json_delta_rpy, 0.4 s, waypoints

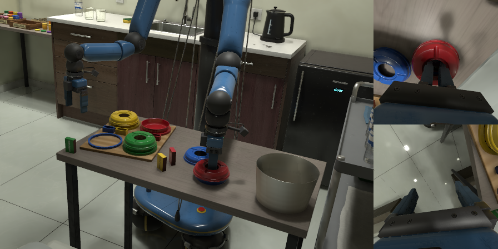R 539 -214 67, 0 0 -100, 0 100 0, 94. L 492 462 40, 0 0 -100, 83 56 0, 17. Base. Camera 1424 1099 653, -72 -58 -38, -65 76 7

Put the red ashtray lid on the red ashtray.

{"right": {"position": {"x": -0.1, "y": -0.2, "z": 0.3}}, "left": {"position": {"x": -4.2, "y": -6.5, "z": 21.7}, "rotation": {"roll": 0.1, "pitch": -0.2, "yaw": 0.0}, "grip": 0.23}, "base": {"forward": 0.0, "left": -0.1, "turn_left": 0.0}}
